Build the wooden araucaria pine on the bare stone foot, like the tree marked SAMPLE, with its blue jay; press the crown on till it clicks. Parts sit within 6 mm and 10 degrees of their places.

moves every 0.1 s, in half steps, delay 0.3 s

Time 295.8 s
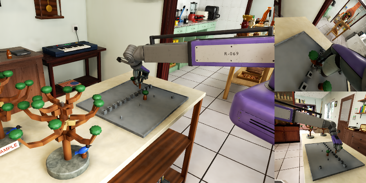C525 R507609519501600500545500589007t515536622i523558622m507558622r492528565l483531557e517555480

R473446384498434501500
R471446378498430501500
R470446375496428501500
R468448371496426501500
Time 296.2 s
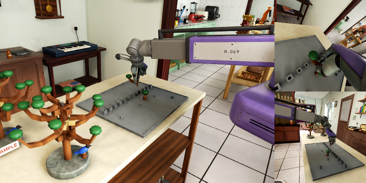C525 R501599498501600499505501600007t515536622i523558622m507558622r492529564l483531557e524546460

R467448367496424501500
R466448365496424501500
R464450366496424501500
R463450367496422501500
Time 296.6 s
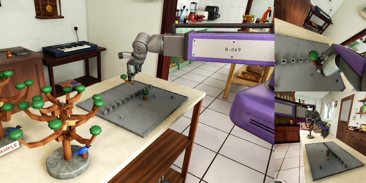C525 R496590476502600499463502593007t515536622i523558622m507558622r492529564l483531557e531537442

R463452369496422501500
R461450367494422500500
R461452367494422500500
R461452367494422502500
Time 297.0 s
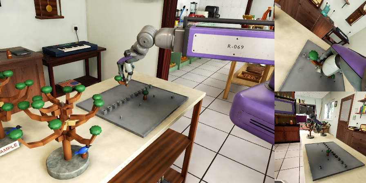C525 R489581450503600499422503563007t515536622i523558622m507558622r492529564l483531557e535529428

R463454369495422504500
R462456371495424504500
R462458376497424503500
R459458379497424503500
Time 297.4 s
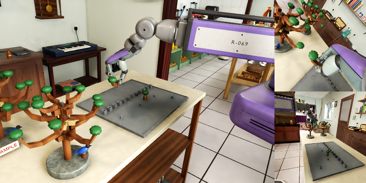C525 R481571422503600500401503511007t515536622i523558622m507558622r492529564l483531557e533522419

R457464386495426504500
R451470392494430502500
R446478403496434501500
R440486416497438503500
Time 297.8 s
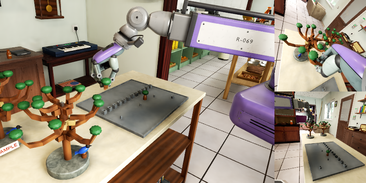C525 R473564399502600500407502463007t515536622i523558622m507558622r492529564l483531557e523516410

R439498429497444503500
R440508443496452501500
R450516457498462501500
R462524472498474501500
